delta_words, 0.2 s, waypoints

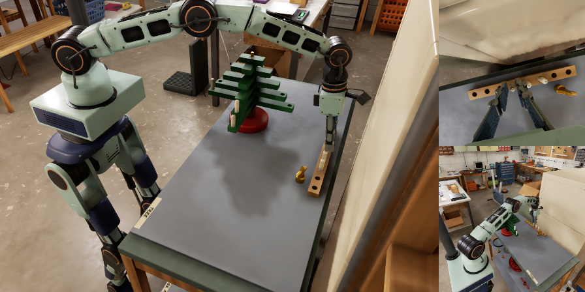R 329 630 769, 13 99 -6, -40 0 -91, 23. Base. Camera 707, -1 64 77, 100 1 0

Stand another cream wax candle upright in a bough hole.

R down 7 B500500500
